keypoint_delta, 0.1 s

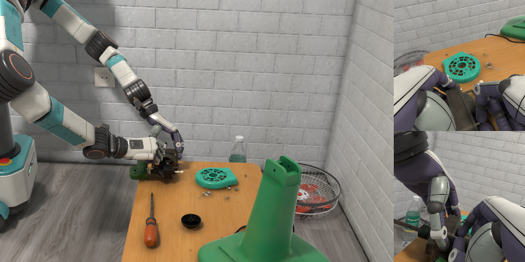R -103 623 1154, 37 78 50, 90 -43 1, 0, tips 18 39 103, 20 55 102, 6 35 83, -8 30 75, -18 32 67. L -78 619 1174, -4 88 -47, -100 -7 -4, 73, tips 13 -8 123, 21 -97 121, 4 -95 123, -13 -94 120, -28 -91 104. Camera 951, 2 41 91, 100 -4 0

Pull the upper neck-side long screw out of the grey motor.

R489508499525488502522483502t500503499i500498499m500500500r500500499l501500500 L499501499515501501485499500t503454485i500526502m501518499r499507501l500500500
